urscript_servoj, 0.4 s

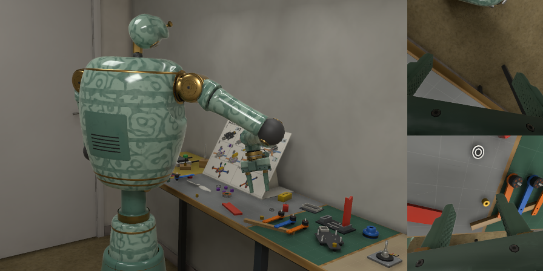R joints -5 68 -23 119 88 -117 -101, 247 -437 947, -18 -27 -95, -2 -96 28, 56. L joints 8 8 -43 110 65 -140 101, 287 66 906, 0 0 -100, 0 100 0, 110. Torso joints 474. Base. Camera -1321 -902 1483, 89 41 -20, 42 -91 3
servoj([-0.0791, 1.1822, -0.3955, 2.0803, 1.5329, -2.0340, -1.7698]) # right
rq_move(124) # right
servoj([0.1481, 0.1413, -0.7539, 1.9252, 1.1338, -2.4498, 1.7556]) # left
rq_move(0) # left
set_torso([0.474])
set_base([0.000, 0.000, 0.0000])

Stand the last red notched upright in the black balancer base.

servoj([0.1710, 0.9585, -0.6709, 2.0965, 1.6969, -2.3875, -1.9474]) # right
servoj([0.1481, 0.1423, -0.7543, 1.9241, 1.1324, -2.4456, 1.7535]) # left
set_base([0.000, 0.000, -0.0004])
